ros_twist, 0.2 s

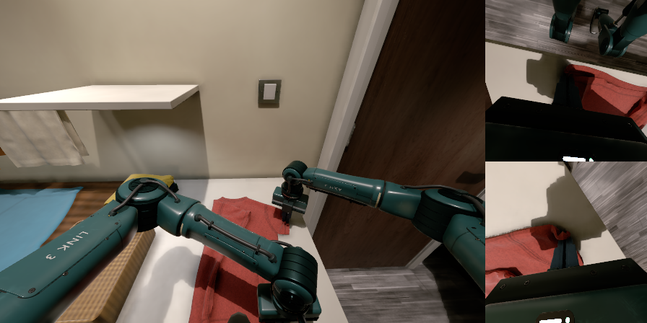R 518 -171 14, 0 0 -100, -46 -89 0, 2. L 244 -91 14, 0 -1 -100, 1 100 -1, 3. Base. Head -1 31. Camera 118 -2 508, 85 -2 -52, -2 -100 0

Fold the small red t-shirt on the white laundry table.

right_twist: {linear: {x: 0.003, y: 0.029, z: 0.033}, angular: {x: -0.03, y: -0.02, z: 0.09}}
right_gripper: {position: 0.001}
left_twist: {linear: {x: 0.004, y: 0.009, z: 0.023}, angular: {x: -0.03, y: -0.01, z: 0.00}}
left_gripper: {position: 0.004}
cmd_vel: {linear: {x: 0.000, y: 0.000}, angular: {z: 0.00}}
head: {pan: 0.00, tilt: 0.00}
